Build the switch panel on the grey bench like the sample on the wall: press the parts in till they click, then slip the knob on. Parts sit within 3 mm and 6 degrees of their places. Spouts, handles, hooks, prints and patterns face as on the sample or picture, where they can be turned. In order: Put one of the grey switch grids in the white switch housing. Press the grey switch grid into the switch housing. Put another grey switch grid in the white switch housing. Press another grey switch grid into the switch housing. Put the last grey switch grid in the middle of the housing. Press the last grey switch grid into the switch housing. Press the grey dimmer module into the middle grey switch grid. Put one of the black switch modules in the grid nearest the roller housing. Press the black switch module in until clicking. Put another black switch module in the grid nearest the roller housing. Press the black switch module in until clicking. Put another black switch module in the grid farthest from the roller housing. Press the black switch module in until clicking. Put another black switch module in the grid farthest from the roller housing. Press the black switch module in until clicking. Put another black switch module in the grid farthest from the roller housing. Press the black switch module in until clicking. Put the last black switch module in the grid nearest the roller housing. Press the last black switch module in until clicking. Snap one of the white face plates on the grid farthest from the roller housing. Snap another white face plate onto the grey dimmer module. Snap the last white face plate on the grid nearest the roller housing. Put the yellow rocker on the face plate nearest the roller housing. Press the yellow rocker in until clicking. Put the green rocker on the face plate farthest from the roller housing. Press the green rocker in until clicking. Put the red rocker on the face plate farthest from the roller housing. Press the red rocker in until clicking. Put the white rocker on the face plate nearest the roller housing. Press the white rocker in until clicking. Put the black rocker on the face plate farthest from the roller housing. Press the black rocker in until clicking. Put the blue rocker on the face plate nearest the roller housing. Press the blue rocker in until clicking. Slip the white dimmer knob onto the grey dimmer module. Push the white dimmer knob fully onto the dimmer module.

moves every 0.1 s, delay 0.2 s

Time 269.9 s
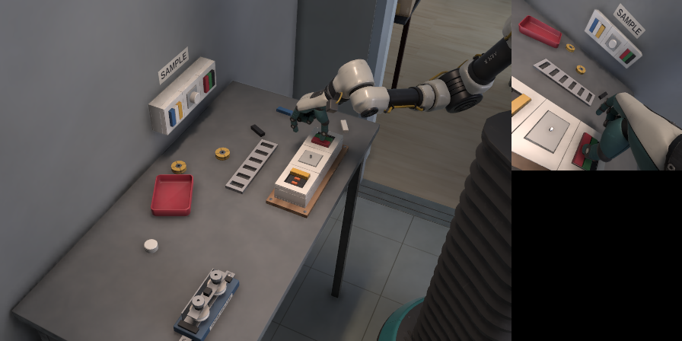C543 R534739545501600500411501545041t515508625i515585625m507543573r490540563l479539558e632712554

R504515500r500500502
R504516501t500501500
R503516501
hold
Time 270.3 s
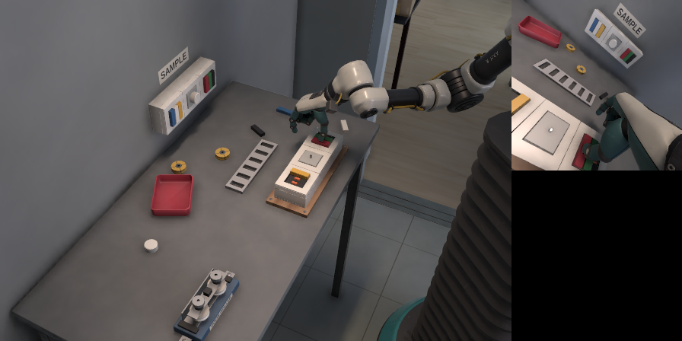C543 R535740545500600499411501545040t515509624i515585625m507543574r490540566l479539560e632712555

hold
Rt500501501
R504510500t500488501i500512500
R504500500t500486501
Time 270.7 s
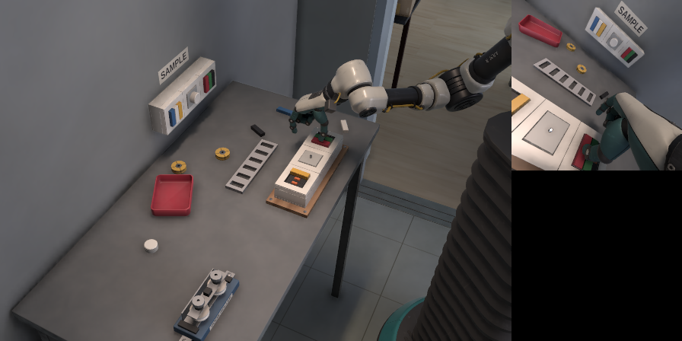C543 R534740545501600498411502545041t515508624i515585625m507543574r490540566l479539560e631711555

R505493502502503502500t499483500
R508486505502506502500t499487498
R512483509501510502500t500498499
R516487513501514501500t500504500
